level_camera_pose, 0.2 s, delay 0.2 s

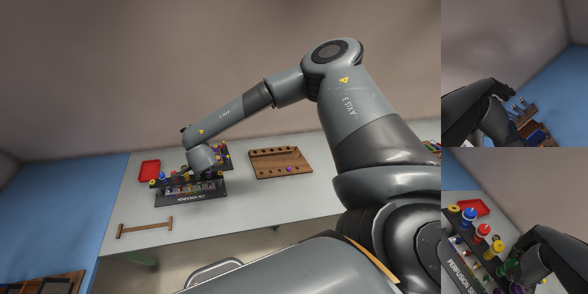R -104 530 349, 3 100 1, -41 1 91, 18, tips 16 30 124, 25 64 124, 6 66 125, -14 43 57. L -663 364 25, -1 100 0, 100 1 7, 96, tips 17 13 122, 29 -106 123, 6 -107 125, -18 -107 121. Base. Head -17 48. Camera 720, 0 74 67, 100 0 0
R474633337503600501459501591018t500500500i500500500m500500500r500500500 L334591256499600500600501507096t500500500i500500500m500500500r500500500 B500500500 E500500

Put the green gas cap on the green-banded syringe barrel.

R475630338503600501460501592026t500494500i500505500m500505500r500499500
